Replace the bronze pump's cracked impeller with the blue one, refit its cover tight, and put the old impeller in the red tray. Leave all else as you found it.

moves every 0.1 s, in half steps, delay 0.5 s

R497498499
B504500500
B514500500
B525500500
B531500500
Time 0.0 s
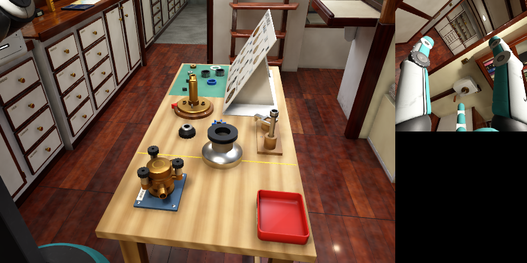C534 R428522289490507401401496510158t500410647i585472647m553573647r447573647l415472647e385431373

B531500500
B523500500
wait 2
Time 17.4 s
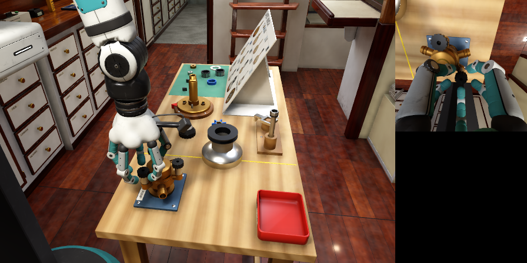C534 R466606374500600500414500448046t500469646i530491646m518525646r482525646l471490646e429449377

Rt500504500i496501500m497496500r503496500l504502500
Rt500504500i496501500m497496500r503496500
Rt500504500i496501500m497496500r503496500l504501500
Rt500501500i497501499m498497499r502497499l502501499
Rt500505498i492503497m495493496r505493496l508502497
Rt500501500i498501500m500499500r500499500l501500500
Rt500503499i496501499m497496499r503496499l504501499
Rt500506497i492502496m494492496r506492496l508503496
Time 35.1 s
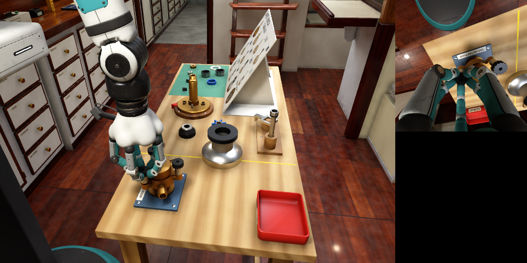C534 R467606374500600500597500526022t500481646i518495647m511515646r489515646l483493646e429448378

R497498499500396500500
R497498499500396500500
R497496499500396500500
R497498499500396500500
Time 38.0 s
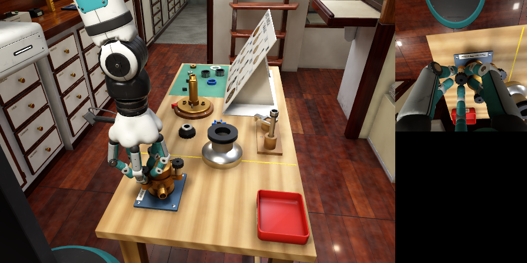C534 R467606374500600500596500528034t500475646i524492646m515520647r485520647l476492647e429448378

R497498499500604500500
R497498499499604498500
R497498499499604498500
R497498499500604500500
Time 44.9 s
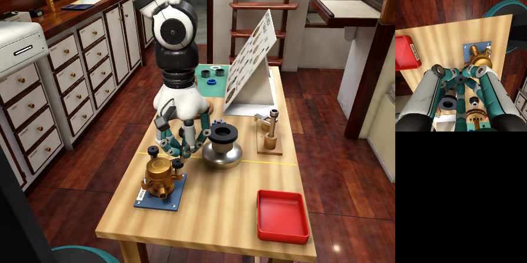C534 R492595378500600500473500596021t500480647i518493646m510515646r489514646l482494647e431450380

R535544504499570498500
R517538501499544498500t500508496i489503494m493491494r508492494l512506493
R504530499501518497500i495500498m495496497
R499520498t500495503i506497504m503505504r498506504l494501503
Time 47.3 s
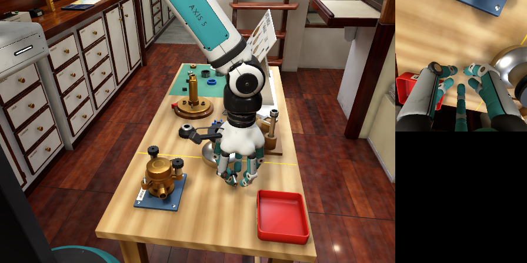C534 R520619384500600500564500577037t500472647i525492646m516521647r485521648l473492648e452480384

R495496504500450500500
hold
hold
hold
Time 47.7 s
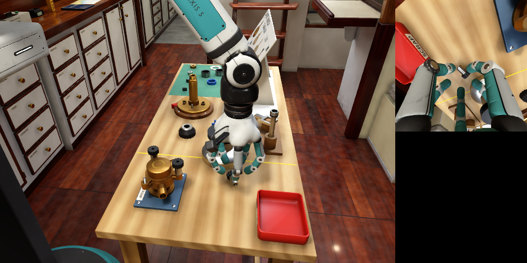C534 R518616388500600500492500600047t500468647i530490647m519525647r481525647l470491647e450477386

hold
hold
hold
R498506501500536500500t500498500i502499500m501501500r499502500l498499500
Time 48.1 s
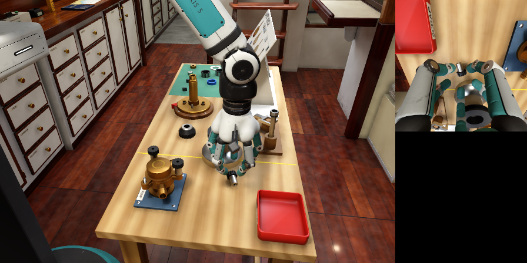C534 R518615389500600500453500588047t500468647i530490647m519526647r481525647l470491647e450476386

R499514503500568500500
R499522503500550500500
R498526501
R497528499
R499526498
R497522499
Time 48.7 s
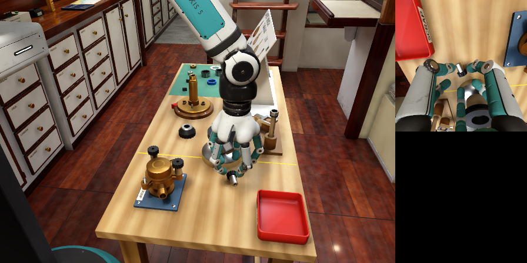C534 R518617390500600500471500596049t500467647i531490647m519526647r481526647l470490647e450477386

R497516499
R497508499
R497506499
hold
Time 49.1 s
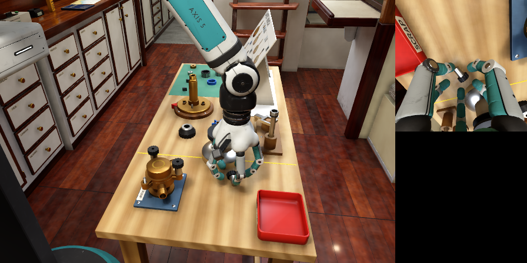C534 R518623390499600500485500599051t500466647i532490647m520527647r480527647l468490647e452481387

hold
hold
Rt500504500i497501500m497497500r503496500l504501500
Rt500505500i495502500m496495500r504495500l505502500
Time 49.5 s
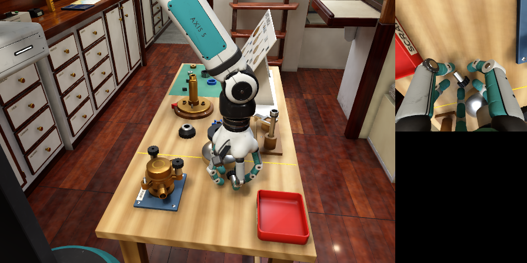C534 R518626390500600500485500599051t500466647i532490647m520527647r480527647l468490647e453485387

Rt500505500l505502500
Rt500505500i495502500m496495500r504495500l506502500
Rt500505500i495502500m496495500r504495500l506502500
Rt500505500i495502500m496495500r504495500l506502500
Rt500500499i495502500m499499499r501499499l506502500
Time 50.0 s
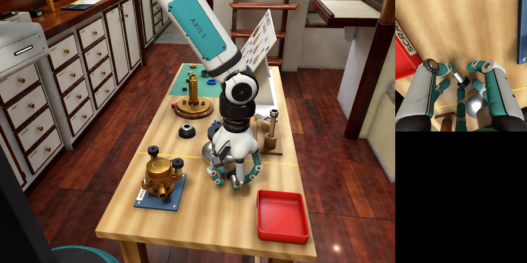C534 R518627390500600500485500599047t500468647i531490647m519525647r481526647l470490647e453485387

Ri495502500l506502500
Rt500500499i495501499l506502499
Ri494501500l506502499
Ri495501500l506502500
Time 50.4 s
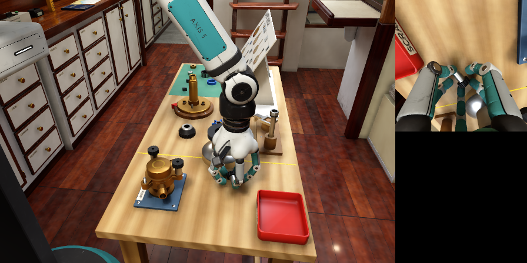C534 R518627390500600500485500599037t500473647i525492647m515521648r485521648l476493647e453485387

Ri495502500
Ri495502500l500500499
Ri497501500l500500499
Rt500504499i495502497m497495498r503495498l507502497
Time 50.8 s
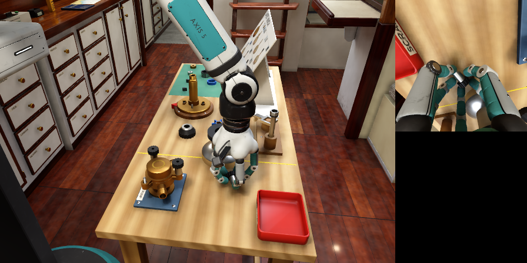C534 R518627390500600500485500599037t500472647i519494647m515521647r485521647l483495647e453485387

Rt500505498i495502496m496494497r504494497l509502496
hold
Rl507502497
hold
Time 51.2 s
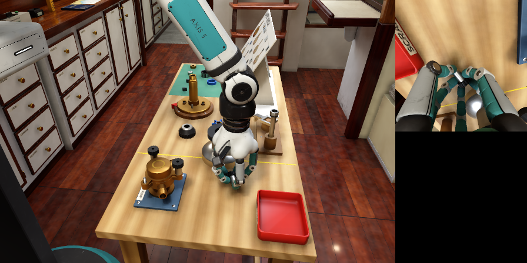C534 R518627390500600500485500599037t500472647i515495648m515521647r485521647l485496647e453485387

hold
R497490499
R497480499
R497474499
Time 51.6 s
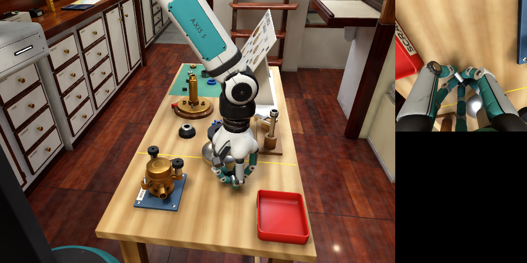C534 R518627390500600500485500599035t500473646i515495647m514520646r486520647l487496647e453485387

R497468499
R497458499
R496450499500508500500
R493448504500544500500
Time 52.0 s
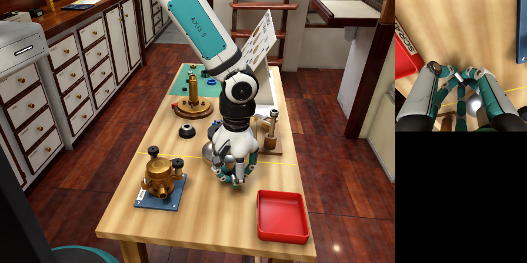C534 R518626390500600500485500599035t500473646i515495646m514520646r486521647l487496647e453484387

R488452508500580500500
R481456514500594500500i494502496r503494497l507502496
R474456519500596500500t500505498i493502496m497494497r503493497l508502496
R469462522500598500500i492502496m496493497r504493497l509502495
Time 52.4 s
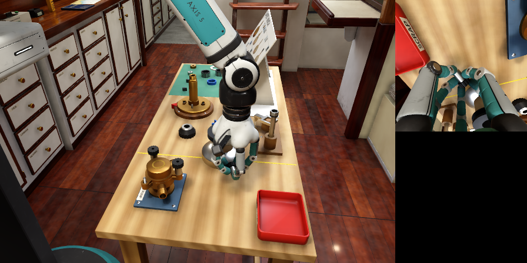C534 R518618390500600500486500599035t500473646i515495647m514520646r486521647l487496647e451479387

R466470525502598499500
R463480529502596499500m496494497
R458488534501594502500r503493497
R454492540501592502500
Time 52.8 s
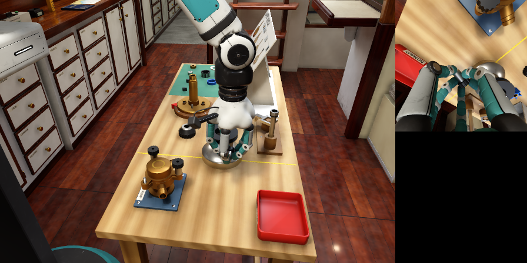C534 R515608393500600500543500590034t500473646i515495646m514520646r486520646l487496647e447471388

R448496542500592500500
R446500542500592500500
R448504540502592499500
R456510535502592499500
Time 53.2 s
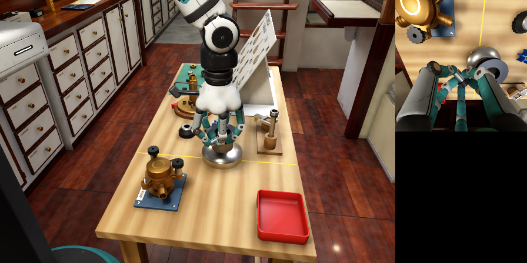C534 R507603399500600500593500537034t500473646i515495646m514519646r486520647l487496647e442463391

R460518532501592502500
R462528531501592502500
R462536531502592499500
R461540529502592499500
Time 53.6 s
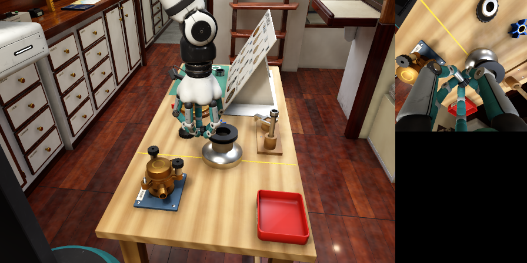C534 R497603409500600500595500468034t500473646i515495646m514519646r486520646l487496647e437458396

R461538529500592500500
R463538529500592500500
R470534524500594500500
R474532519500596500500
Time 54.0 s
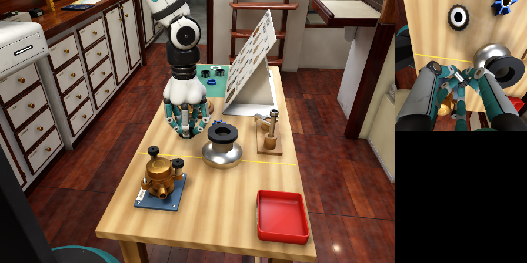C534 R488608416500600500552500414034t500473646i515495646m514519646r486520646l487496647e436458401

R483528512502598499500
R487524506502598499500
R495520504499570498500
R496518501500528500500
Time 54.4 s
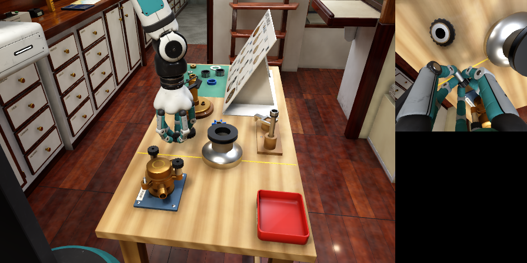C534 R480617423500600500483500401034t500473646i515495646m514519646r486520646l487496647e438462407

R497512499500506500500
R497508497t500504498i495502497m498496498r502495498l506501497
R497506499
R497504499
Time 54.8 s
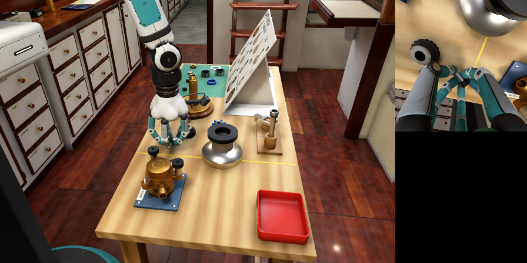C534 R477623425500600500422500437034t500473646i515495646m514519646r486520646l487496647e439466410

hold
hold
Rt500503499i496501498m498497499r501496498l504501498
Rt500501500i499500500m500499500r500499500l501500500
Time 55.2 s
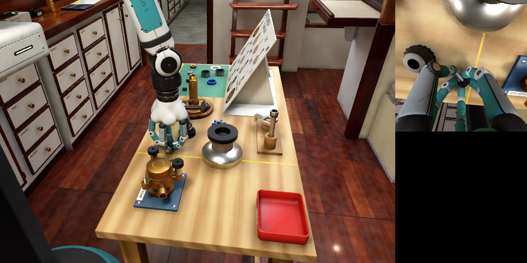C534 R477627425500600500418500442034t500473646i515495646m514519646r486520647l487496647e441469411

Rt500499500i501500500m500501500r500501500l499500500
R497500499m501501500r500501500
Rt500499500i501500500r499501500l499500500
Rt500499500i501500500m501501500r499501500
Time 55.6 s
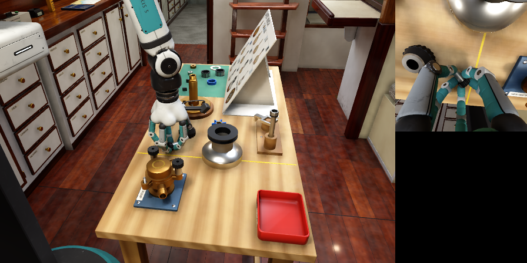C534 R477627426500600500419500442034t500473646i515495646m514519646r486520647l487496647e441470411

Rt500496500i504499500m502503500r497503500l496498500
Rt500493500i511497500m504506500r496505500l491497500
Ri514496500l488496500
Rt500497500l487496500
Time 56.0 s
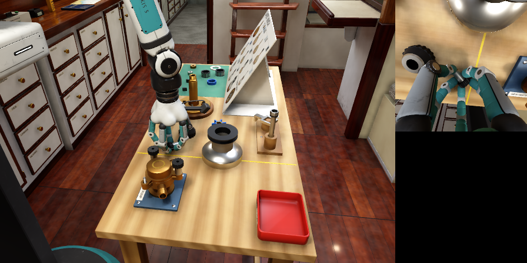C534 R477627426500600500419500442037t500472647i516494646m515521647r486521647l486496647e441470411

Rt500501500m501501500l490497500
hold
Rt500502500
hold
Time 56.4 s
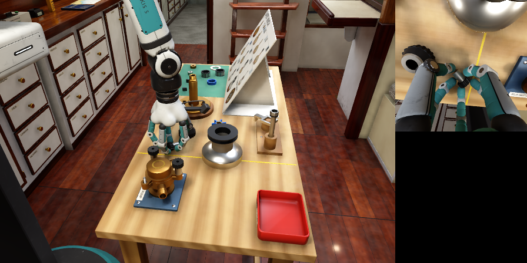C534 R477627426500600500419500442046t500466647i522493646m517524646r483524647l481494647e441470411

Rt500501500
hold
hold
hold
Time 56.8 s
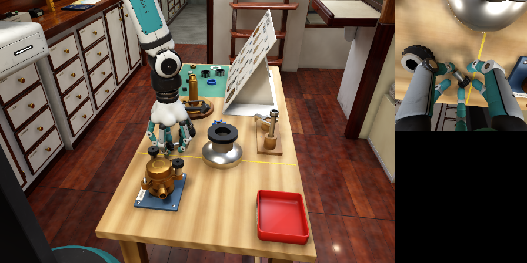C534 R477627426500600500419500442049t500467647i531490647m519526647r481526647l469490647e441470411

hold
R497494499
R497490499
R497482499
R497476499
R497470499
R497466499
R497468499
R497474499
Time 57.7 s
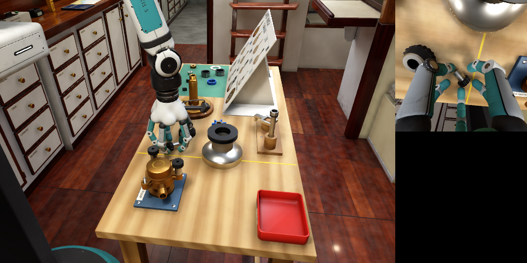C534 R477626426500600500419500442049t500467647i531490647m519526647r481526647l469490647e441469411

R497486499
hold
hold
hold
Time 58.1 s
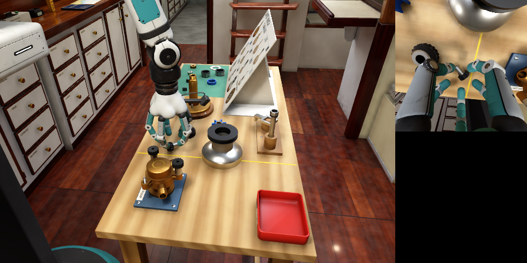C534 R477619426500600500419500442049t500467647i531490647m519526647r481526647l469490647e437463410

hold
R497496497503486491500t500502500i498501500m499498500r501498500l502501500
R494494495507472481500t500503499i496501499m498497499r502496498l505501498
R492492494505466477500t500505498i492502497m495494497r505493497l509503497
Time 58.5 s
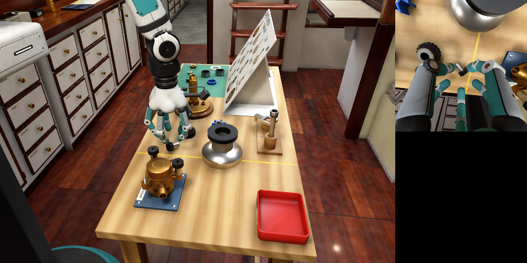C534 R477617426500600500419500442049t500467647i531490647m519526647r481526647l469490647e436462409

R494492495506466473500t500501500i499500500m499500500r501499500l501500500
R492494496506468465500t500502499i497501499m498497499r502497499l503501499
R492494494506468458500t500498502i503499502m502502502r498503502l496499502
R492494494504468459500t500499501l497499501
R492494494501470462500
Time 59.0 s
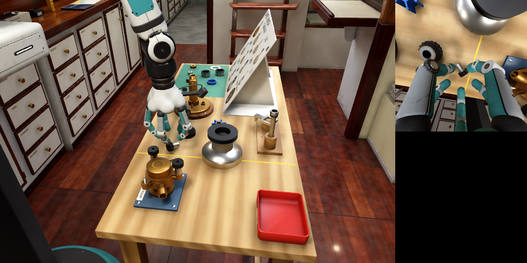C534 R477617425507600503425507434046t500469646i530491646m518525646r482525647l471491647e435460409

R494496495497470465500
R495496497495472472500
R495498497495484485500
R497498497
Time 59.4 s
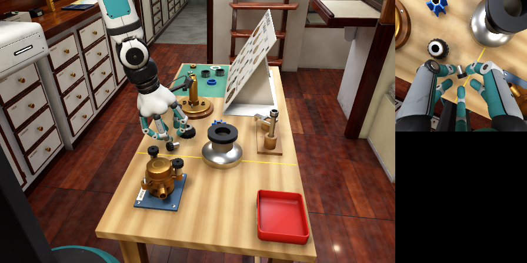C534 R477615425530595511449526418040t500471646i526491645m516522645r484522645l474492646e433458408

hold
hold
R499508498514496506500
R499516498527490512500
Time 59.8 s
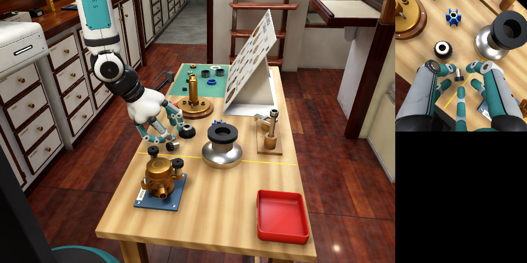C534 R476614425549585519477534409044t500470647i528491647m518524647r482524647l471491647e435460408

R498522494520492510500
R498524494
R498524501503500501500
R496524501
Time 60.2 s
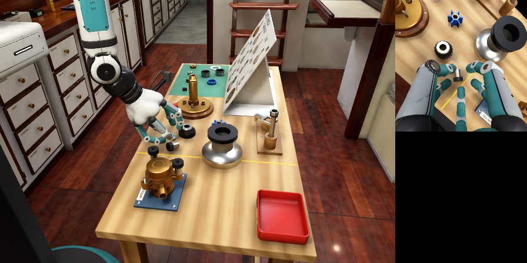C534 R476615425550584521480535409044t500470647i529491647m518524647r482524647l471491647e435460409

R497520499
R499514496
R497508497
R497502499
